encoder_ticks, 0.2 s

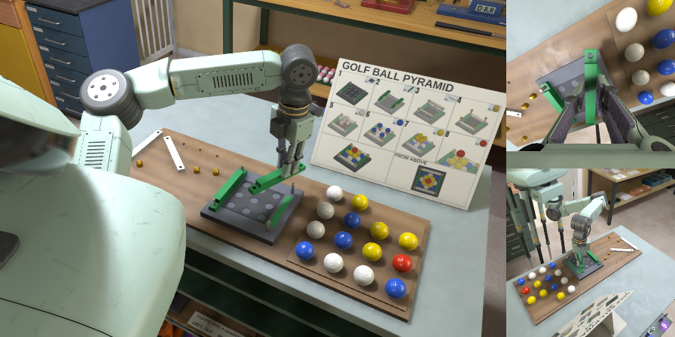R joints -23 115 80 94 64 98 -35, 660 -239 127, 0 1 -100, -65 -76 0, 18. Torso joints 593. Base. Camera -50 -296 703, 75 14 -64, 22 -98 4
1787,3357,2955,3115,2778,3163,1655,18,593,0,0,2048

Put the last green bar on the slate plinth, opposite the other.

1788,3343,2937,3133,2786,3172,1521,0,593,0,0,2048
